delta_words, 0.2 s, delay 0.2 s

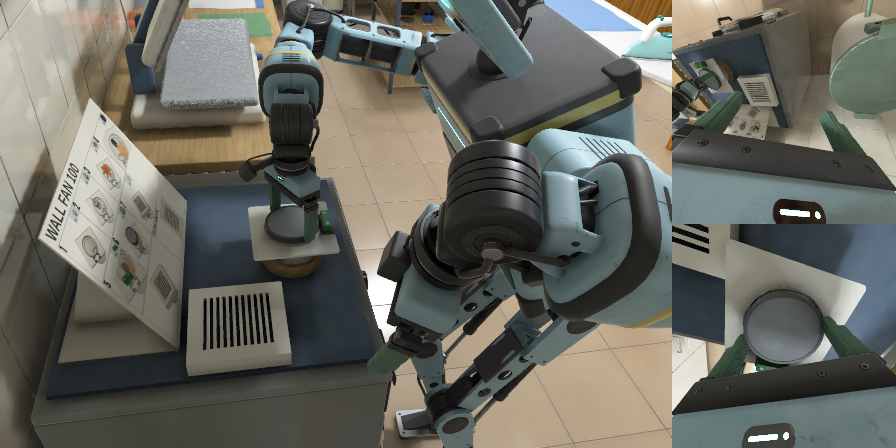R -56 672 847, 0 100 0, -64 0 77, 101. L 80 434 399, -23 92 31, -28 25 -93, 110. Base. Camera 1630, 3 62 78, 100 -4 0

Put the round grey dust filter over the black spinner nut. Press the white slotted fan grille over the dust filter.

R right 0 close 10 L left 20 down 38 away 32 tipaway 9 cw 20 tipleft 17 B500500500
